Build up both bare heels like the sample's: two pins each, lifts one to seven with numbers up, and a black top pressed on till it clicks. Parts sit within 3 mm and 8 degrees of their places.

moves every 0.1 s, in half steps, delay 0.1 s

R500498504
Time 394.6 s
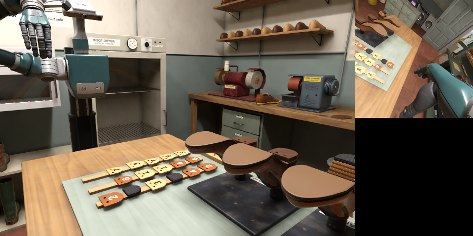C512 R396490439500600501554501416096t515488623i521606624m504606625r487607622l472604602e309479458

B500502500
B499507500
B498514500
R504498506 B497522500
B496530500
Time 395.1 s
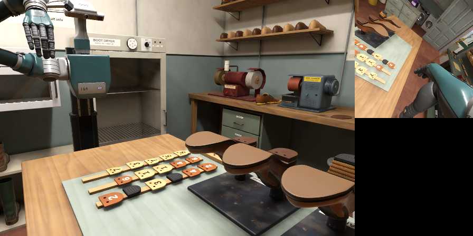C512 R398490441500600501554501416096t515488623i521606624m504606625r487607622l472604602e312479460

B495537500
B494542500
B493548500
B493553500
B492558500
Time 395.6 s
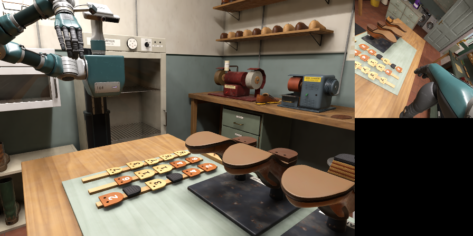C512 R415490456500600501554501416096t515488623i521606624m504606625r487607622l472604602e327479473

B492562500
B491566500
B491569500
B490571501
B490572501
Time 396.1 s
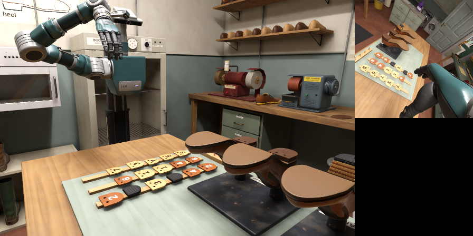C512 R442490478500600501554501416096t515488623i521606624m504606625r487607622l472604602e353479495

B490573500
B491573500
B491572500
B490571500
B490569500
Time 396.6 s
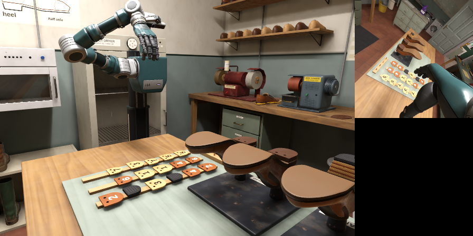C512 R472490503500600501554501416096t515488623i521606624m504606625r487607622l472604602e383479520

B491566500
B492562500
B492558500
B493553500
B493547500
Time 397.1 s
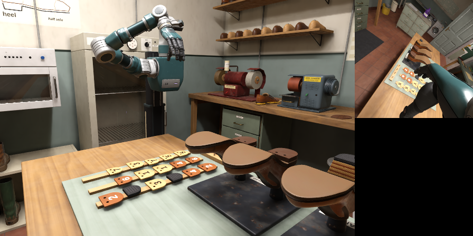C512 R498490525500600501554501416096t515488623i521606624m504606625r487607622l472604602e409479543

B494542500
B495536500
B497529500
B497522500
B498515500
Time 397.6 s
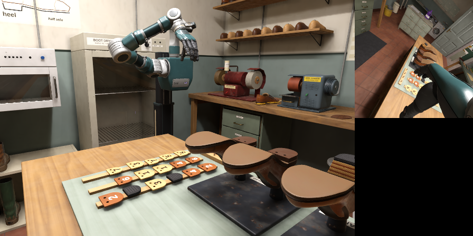C512 R513490538500600501554501416096t515488623i521606624m504606625r487607622l472604602e426480557

B499507500
hold
hold
B500500500
B502502499
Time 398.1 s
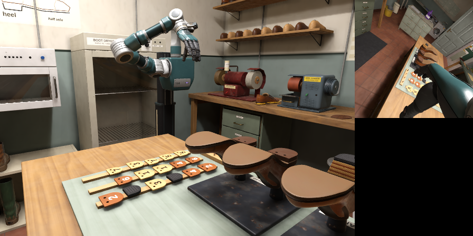C512 R515490539500600501554501416096t515488623i521606624m504606625r487607622l472604602e428480559

B506504497
B511506494
B516507492
B520509490
B524510488
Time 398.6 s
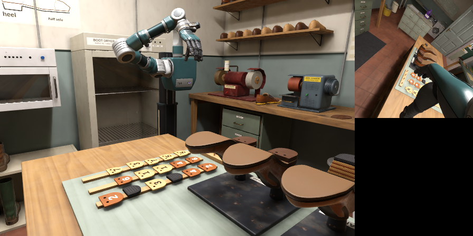C512 R518490537500600501552501415096t515488623i521606624m504606625r487607622l472604602e431479558

B527512486
B531513485
B535515483
B539516481
B542517479
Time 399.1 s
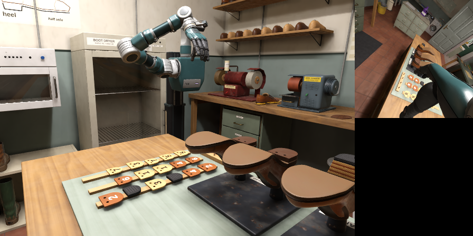C512 R524490525500600501547501412096t515488623i521606624m504606625r487607622l472604602e439479552

B545518477
B548520476
B550521475
B552522474
B554522473
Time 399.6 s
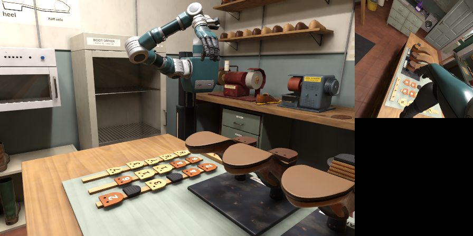C512 R534490507500600501540501408096t515488623i521606624m504606625r487607622l472604602e451479541

B556523472
B558523471
B559524471
B559524471
B559524470
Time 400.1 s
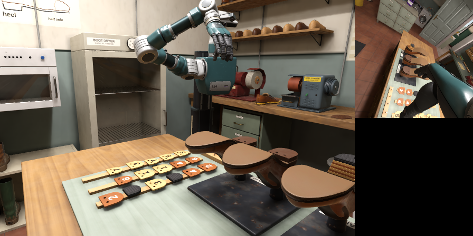C512 R543490483500600501530501404096t515488623i521606624m504606625r487607622l472604602e463479526

B560524470
B560524470
B559524471
B557524471
B556523472
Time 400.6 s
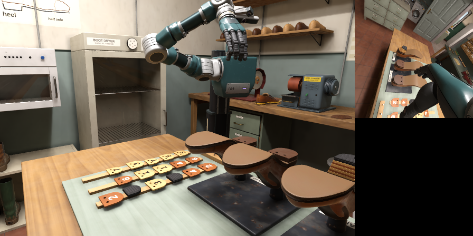C512 R549490458500600501519501402096t515488623i521606624m504606625r487607622l472604602e475479510

B555523472
B553522473
B551521474
B549520476
B546519478
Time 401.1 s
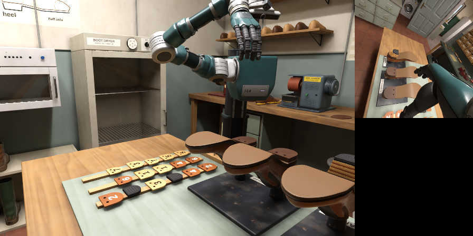C512 R553490435500600501509501400096t515488623i521606624m504606625r487607622l472604602e484479494

B543518479
B539516480
B536515481
B532514484
B529512486
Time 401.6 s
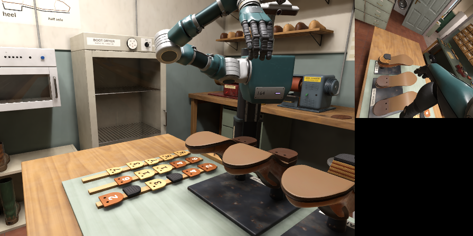C512 R554490417500600501501501400096t515488623i521606624m504606625r487607622l472604602e490479480

B525510488
B521509489
B516508491
B512506494
B508503496
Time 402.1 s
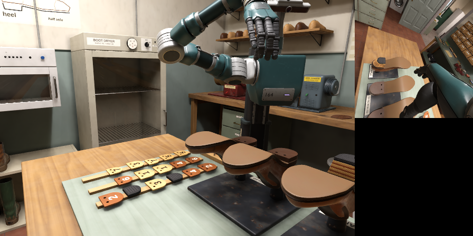C512 R554490408500600501497501400096t515488623i521606624m504606625r487607622l472604602e493479473

hold
hold
hold
hold
hold
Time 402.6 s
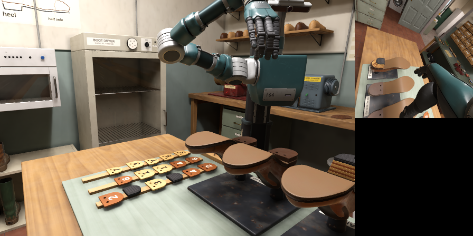C512 R554490407500600501497501400096t515488623i521606624m504606625r487607622l472604602e493479471

hold
hold
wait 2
R503506503e497508501
R504518501e497522501
R502534501e497536503
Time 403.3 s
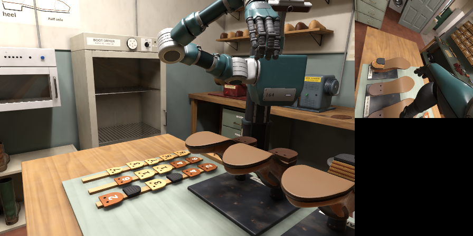C512 R554491407500600501497501400096t515488623i521606624m504606625r487607622l472604602e493480471

R501548503e496546505
R503548503e497548503
R503544503e497546501
R503536503e499540502
R503538503e499542502
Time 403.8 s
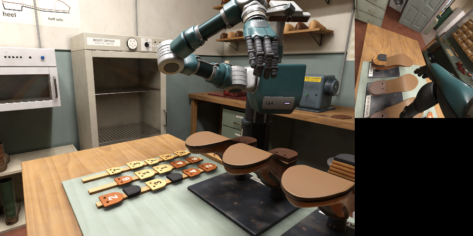C512 R554502407500600501497501400096t515488623i521606624m504606625r487607622l472604602e493490471

R504540501e499544502
R502542501e499546502
R501534503e500544500
R503518503e500530500
hold
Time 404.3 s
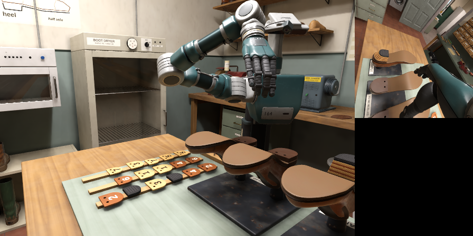C512 R554513407500600501497501400096t515488623i521606624m504606625r487607622l472604602e493502471

hold
hold
hold
hold
Rm500499500
Ri498500500m500485500r500492501l500499501
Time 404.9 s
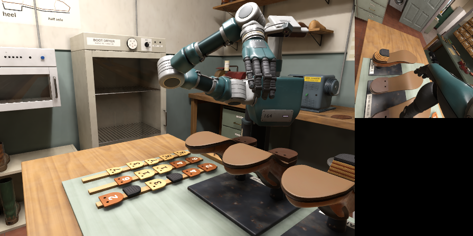C512 R554513407500600501497501400096t515488623i521606624m504606625r487607622l472604602e493503471

Ri496500500m500453485r500462496l502480507
Ri495500500m501445465r502437471l505448498
Rm502459453r502447450l507438471
Ri498500500m502483465r502474452l505459452
Rm501495483r501496473l502486462
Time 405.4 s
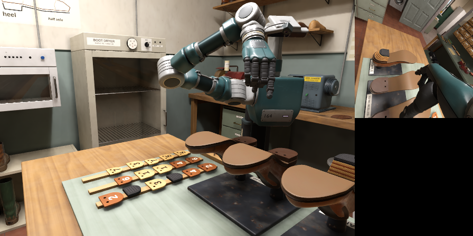C512 R554513407500600501497501400072t515488623i516604624m505546584r489541583l478542589e493503471

Rl500500483
Rm500499498
R498506506500498494500t500505501i500495501m500500499r500500499l501501498
R490520511502494484500t500511501i500489501r500500499
R480530518503490469500t500512501i500488501
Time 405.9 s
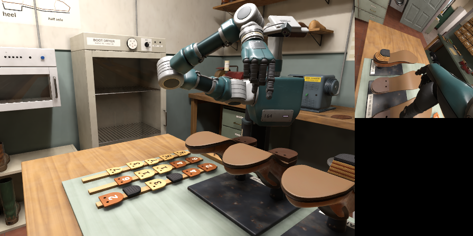C512 R554514407503600501498501400067t515491624i516602625m506543574r490540567l479539561e493503472

R475536527503490456500t500513500i500487500l500500499
R477530532499492446500t500512500i500487500
R484516537494494436500t500513500i500487500
R488498538491500433500t500513500i500487500
R487482536489506432500t500512500i500490500
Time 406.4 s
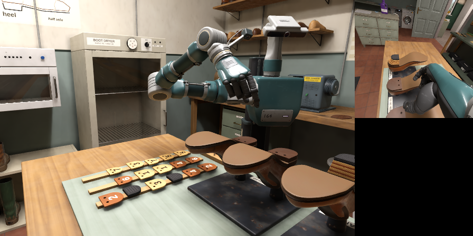C512 R549521415548588501505498400036t515511624i516581625m506544574r490540566l479539560e482518492

R484468531486510433500i500495500
R482456525484514432500t500502500i500497500
R475446523484518432500t500502500
R467440520486522435500t500506499i500492499m500500499r500500499
R461436520488522436500t500501500i499500500m500500501r500500499
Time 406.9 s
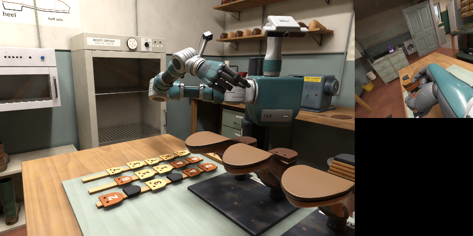C512 R545508421588543483487487402023t515520624i516572625m506544574r490540566l479539560e479525521

R454434519488522436500t500507499i500493499m500500499e516532568
R446432520488524436500t500498500i500503500m500500501r500500501e515540557
R441434521488524436500e517532553
R437440521490524435500e518530545
R430444521492522435500e516528542
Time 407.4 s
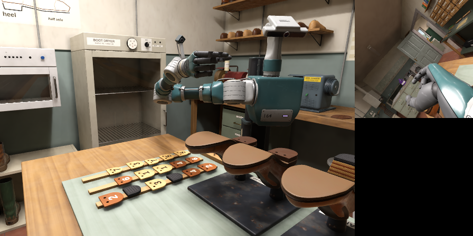C512 R530489425591485460459492409020t515522624i516571625m506543575r490540566l479539559e483531538

R425450524492522435500e517526536
R423458523493520433500
R423464525493518433500
R421472524493516433500
R423480525493516433500
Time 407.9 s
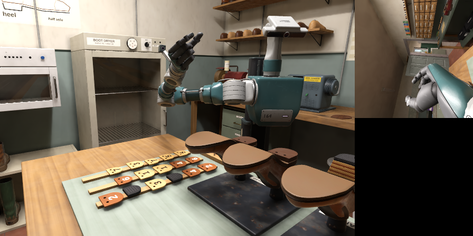C512 R508476431557436448445516418021t515522624i516572625m506543575r490540566l479539559e487536548

R425490525493514431500e510512519
R429500525493512431500
R432506522493510431500
R439514520493508431500
R446522519493506431500
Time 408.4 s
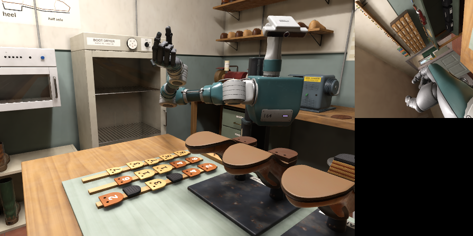C512 R486475437501414450455545423021t515522624i516572625m506543575r490540566l479539559e489538552

R454530515493504431500e500508500
R462536511493504431500e496512492
R469542508493502431500e496510488
R479548505493502431500e494506487
R490550505493502431500e493502485
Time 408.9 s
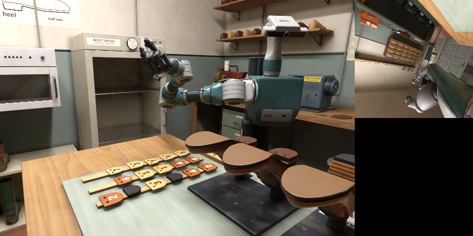C512 R472485441447428456486559420021t515522624i516572625m506543575r490540566l479539559e489539551

R499554502495502432500e492500482
R511556500498502431500e489498477
R522558499498502431500e489500472
R534558500500502430500
R544560501504502431500
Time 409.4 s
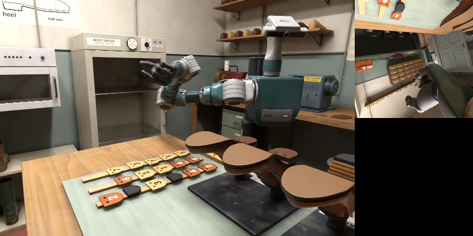C512 R473502442413472459521554418021t515522624i516572625m506543575r490540566l479539559e486539545

R554560503508504433500
R563560508512506432500
R570562519519506432500e489490466
R576564530526506435500e490494469
R578564544533504440500
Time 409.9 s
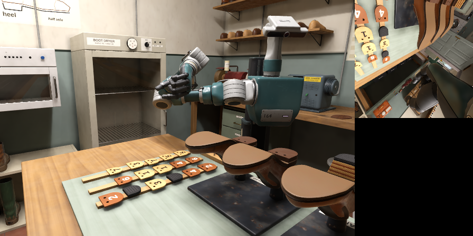C512 R488521445412533465547541422021t515522624i516572625m506543575r490540566l479539559e483536537

R574564555542502445500
R564566569546498451500
R556568578551492455500
R547568588551484455500
R541566590547476453500e527520572
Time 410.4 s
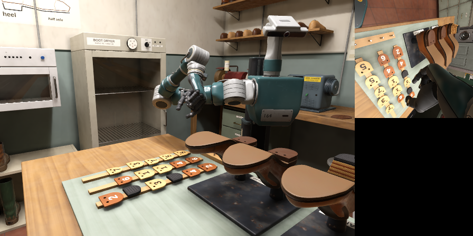C512 R506540463439578487568543440021t515522624i516572625m506543575r490540566l479539559e482535536

R539564591540472451500e539516596
R539560591530468447500e553510605
R535552583519468447500e560508603
R532542569509472452500
R528530551502480460500
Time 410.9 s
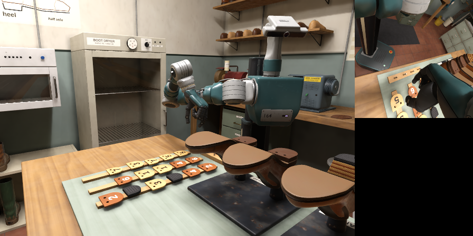C512 R518556487481598501594519473021t515522624i516572625m506543575r490540566l479539559e493539558

R522520534498486470500
R514512520499492480500
hold
hold
hold
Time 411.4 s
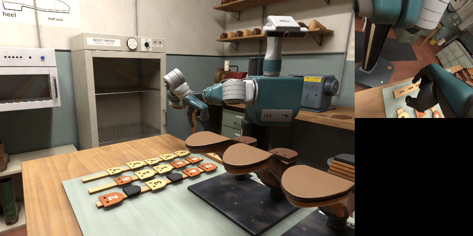C512 R522560494500600499598499482021t515522624i516572625m506543575r490540566l479539559e501543568

R503500499
R503504499t500502500
R506522496t500504500i500497500
R510542491
R513560488t500503500e511514506
R515570488t500503500i500497500e512518507
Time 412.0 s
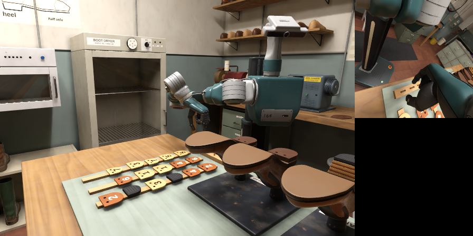C512 R523565493500600500598500481017t515525624i516570625m506543575r490540566l479539559e502544569

R509564493i499497500
R505548498t499503500
R503526499t500502500i500497500
Rt500503500i500497500m500500499r500500499
R501500498t502516495i503483495m500500497r500500498l500501498
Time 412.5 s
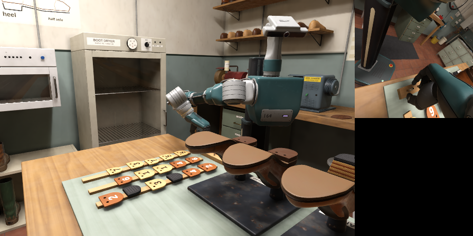C512 R525579492500600500598500482012t515528624i515567625m506543575r490540566l479539559e505546571

Rt500499500i500499500m500500499r500500499l501500500
Rt501511497i501490497m500500499r500500499l500500499
Rt501510497i501491497m500500497r500500497l500500497
Rt501510497i501491497l501500497
R503498497t499489503i498510503m500500502r500500502l500500502
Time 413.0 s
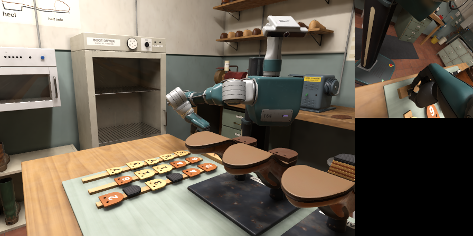C512 R525579492500600500598500481000t516539622i517556623m506543572r490540564l479539558e505546571

Rt499487503i498512503m500500502r500500502l500500503
Rt499487503i498512503m500500502r500500502
Rt499496501i499503501m500500502r500500501
Rt500501500i500499500
Rt500509500i501492500
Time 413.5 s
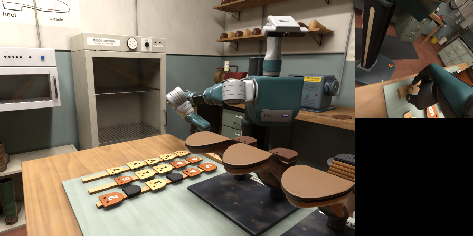C512 R525579492500600500598500481014t515526625i515567626m506543573r490540565l478539559e504546571

R502500501
Ri501493500
Rt500502499i500496499
R503500499t500504499i501495499m500500498r500500499l500500499
Rt500503500i500498500m499500500r500500501l500500501
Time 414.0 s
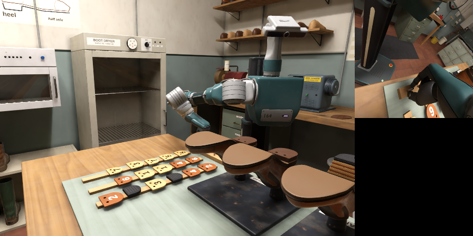C512 R525579492500600500598500481001t515535625i516559626m506543575r490540566l478539559e505546571

Rt500502499i500497499m500500499r500500499l501500500
Rm500500498l501500499
Rt500503499i501496499r500501498l500500498
Rm500500498r500501498l500500498
R503492499m500500498r500501498
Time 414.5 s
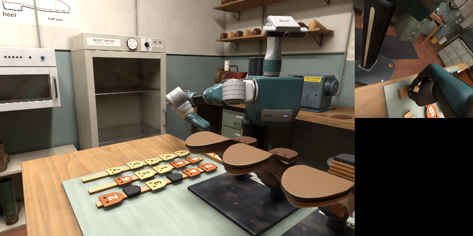C512 R525579492500600500598500481000t515537624i516555625m506544572r490540565l479539558e505546571

R503478499
R503460497
R504444495e483494483
R511432483e468490465
R521426461e449480443
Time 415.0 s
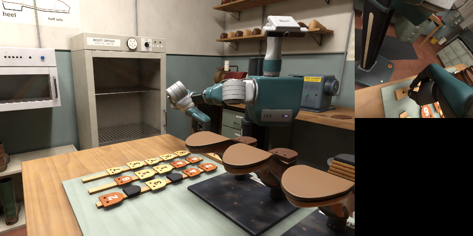C512 R525571491500600499598500482000t515537624i517555625m506544570r490541563l479539557e502545569

R529426440e434468418
R536430426e430464400
R539434418
R541436417500498500500
R541438417
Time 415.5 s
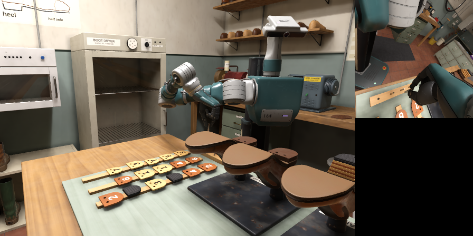C512 R532552476500600500598500482000t515537624i517555625m506544570r490541563l479539557e486537546

R542444415
R545452412
R547462408
R550474405
R551486404
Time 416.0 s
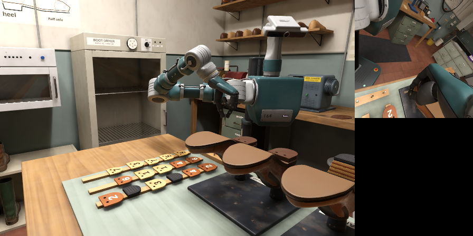C512 R543539452499600500598501482000t515537624i517555625m506544570r490541563l479539557e479524514

R551492404
R551496404e521472408
R551498404e529470410
R550498405498500499500
R549500407
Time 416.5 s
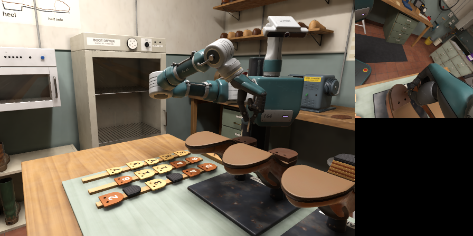C512 R556537426499600501598501482000t515537624i517555625m506544570r490541563l479539557e484516485

R547500408
R543498418
R536498430t502503499
R528502448e530492460
R519508465e520494475
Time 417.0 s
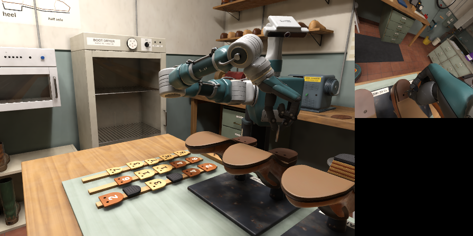C512 R568537403500600501598500483000t515537624i517555625m506544570r490541563l479539557e496512464

R511508481
R507506494
Rt499502499
hold
R501498503
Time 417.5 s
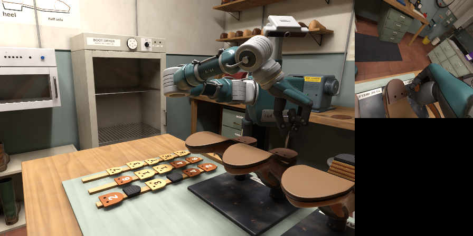C512 R570538397500600500598500482000t516537624i517555626m506544570r490541563l479539557e499511460

hold
hold
R502498505
hold
hold
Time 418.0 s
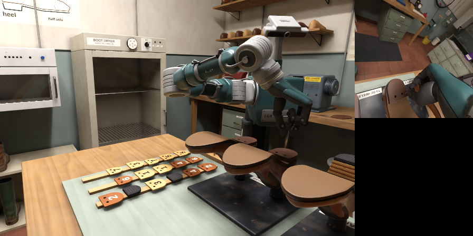C512 R570538397500600500598500482000t515537624i517555625m506544570r490541563l479539557e499511460

hold
R504512500
R505526498
R503524499
R502512501
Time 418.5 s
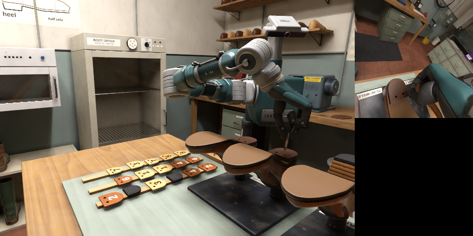C512 R570541397500600500598500482000t515537624i517555625m506544570r490541563l479539557e499512460

R501506503
R503504503
R504504501
R502506501
hold
